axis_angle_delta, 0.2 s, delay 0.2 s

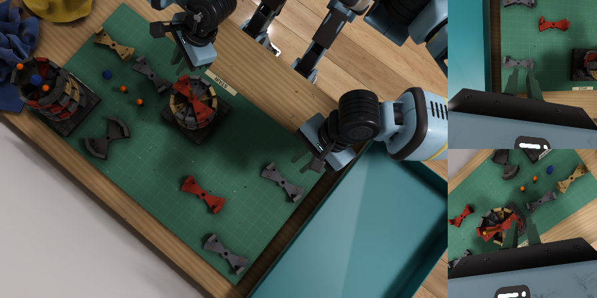R 482 -57 173, 39 -17 -90, -41 -91 0, 18. L 481 287 161, 42 -9 -90, -20 -98 1, 18. Base. Camera 689 250 1080, -14 -12 -98, -63 77 -1

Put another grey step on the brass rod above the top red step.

right position: -0.2 -7.5 -4.2; rotation: 0.03 -0.02 1.00 4.8
left position: 0.0 -0.1 0.0; rotation: 0.99 0.11 -0.02 0.1
base: 0.0 0.0 0.0
